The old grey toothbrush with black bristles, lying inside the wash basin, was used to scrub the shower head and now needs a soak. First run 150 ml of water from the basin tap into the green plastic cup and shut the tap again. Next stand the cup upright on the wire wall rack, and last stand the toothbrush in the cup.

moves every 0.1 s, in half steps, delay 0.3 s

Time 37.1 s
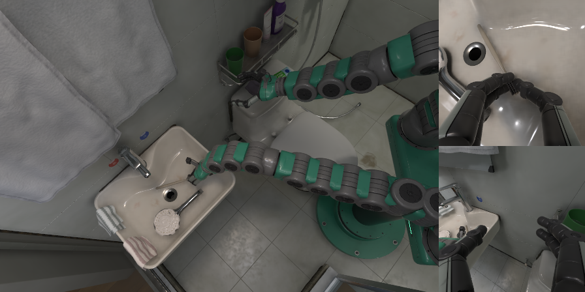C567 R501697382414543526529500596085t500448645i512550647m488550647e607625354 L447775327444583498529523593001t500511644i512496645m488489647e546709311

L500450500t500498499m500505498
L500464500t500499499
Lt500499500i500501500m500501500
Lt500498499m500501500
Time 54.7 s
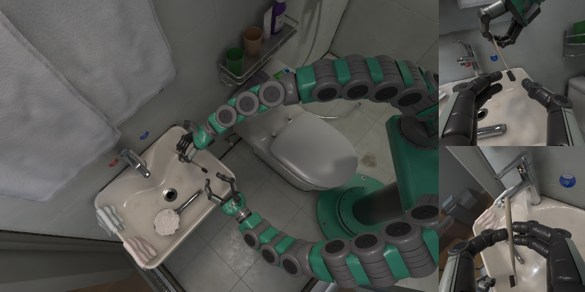C567 R447715330422551464486541590004t500487630i512507630m488508630e560657360 L475734311438500578576524560031t500525645i512476647m488476647e563691243

R543442567513516510500
R545440574516518510500
R549438576517518511500
R549438578516520512500
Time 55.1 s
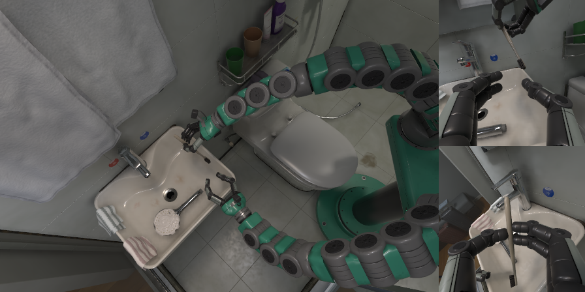C567 R453706341416548474491534594004t500487630i512507630m488508630e570647365 L475734311438500578576524560031t500525645i512476647m488476647e563691243

R549444581514520511500
R549442584517522511500
R549448584519522510500
R549446584517522511500
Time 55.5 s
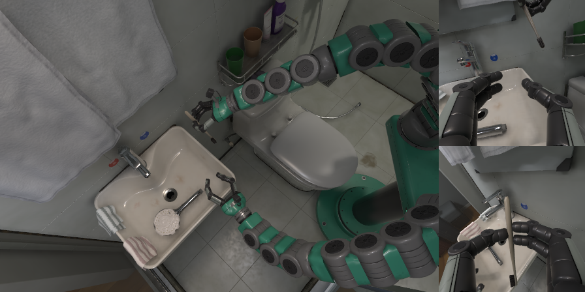C567 R463694358409541491501524597004t500487630i512507630m488508630e583638373 L475734311438500578576524560031t500525645i512476647m488476647e563691243

R551452585517522511500
R551456588517522511500
R552458590519522510500
R552466590519524510500
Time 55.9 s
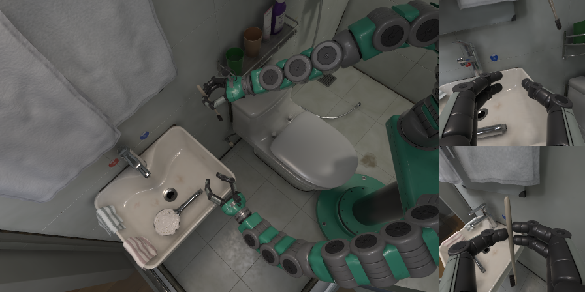C567 R474683375406534509514513598004t500487630i512507630m488508630e594631379 L475734311438500578576524560031t500525645i512476647m488476647e563691243

R552464593517526511500
R554470591516526510500
R554472594516526510500
R552474593517526511500
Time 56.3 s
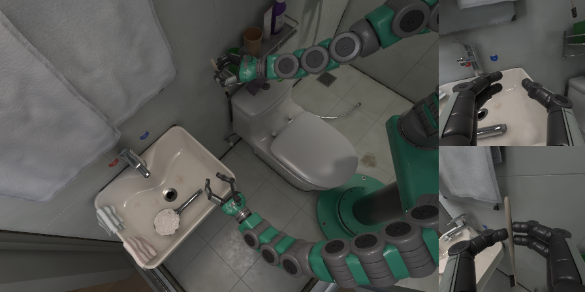C567 R485675393407524527528503596004t500487630i512507630m488508630e604627384 L475734311438500578576524560031t500525645i512476647m488476647e563691243

R552478593516526510500i500497499m500496498
R550480593516526510500e514496503
R532486587513522510500
R511494578510518507500
